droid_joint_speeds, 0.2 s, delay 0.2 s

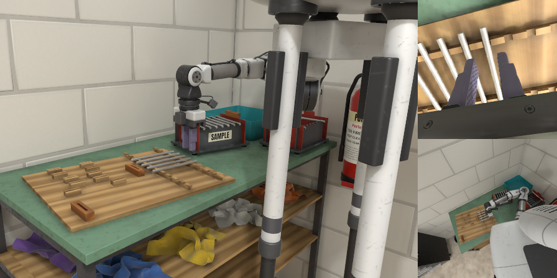R joints 31 96 -88 136 96 -87 4, 503 203 86, 0 -1 -100, -98 -21 0, 26. Torso joints 687. Base. Camera -523 687 413, 85 -46 -26, -47 -88 2

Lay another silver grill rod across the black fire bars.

[0.00, 0.00, 0.00, 0.00, 0.00, 0.00, 0.00, 0.76, 0.000, 0.000, 0.000, 0.00]
